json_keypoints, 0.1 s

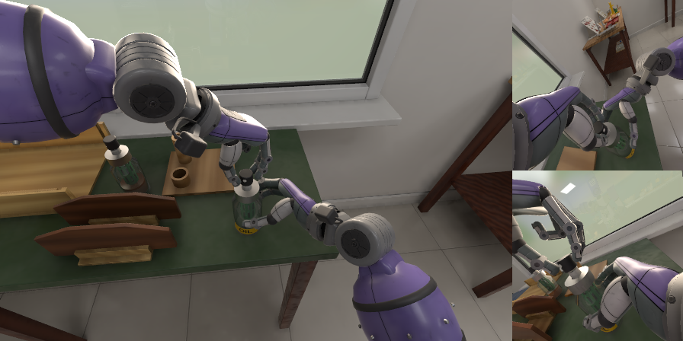R 466 -38 70, 15 88 -45, 98 -17 0, 63, tips 15 7 124, 22 85 126, 4 86 126, -12 82 121. L 466 -35 167, -2 -1 -100, -46 89 1, 25, tips 15 -26 124, 25 -65 126, 7 -67 126, -10 -41 57. Base. Camera 175 -11 483, 68 -9 -73, -14 -99 0
{"right": {"points": [447.8, -143.8, 124.0, 425.5, -31.1, 70.0, 507.1, -45.4, 70.0], "thumb": [15.1, 7.3, 124.2], "index": [21.8, 84.6, 125.7], "middle": [4.2, 85.5, 125.6], "ring": [-12.0, 82.2, 121.3]}, "left": {"points": [468.6, -33.9, 286.7, 455.6, -14.5, 166.9, 476.5, -54.5, 166.6], "thumb": [15.3, -25.5, 124.4], "index": [24.6, -64.8, 125.8], "middle": [6.6, -66.6, 125.9], "ring": [-9.8, -41.1, 56.8]}, "base": [0.0, 0.0, 0.000]}

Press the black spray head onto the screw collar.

{"right": {"points": [446.6, -151.7, 127.0, 412.5, -36.9, 73.0, 517.8, -55.4, 73.0], "thumb": [15.1, -5.8, 124.2], "index": [20.8, 98.6, 125.7], "middle": [4.2, 101.5, 125.7], "ring": [-12.0, 99.2, 121.3]}, "left": {"points": [468.6, -33.9, 294.7, 449.1, -1.8, 174.9, 483.0, -67.2, 174.6], "thumb": [15.3, -9.5, 124.4], "index": [23.6, -82.8, 125.8], "middle": [6.6, -82.6, 125.9], "ring": [-9.8, -41.1, 63.8]}, "base": [-0.1, -0.2, 0.000]}
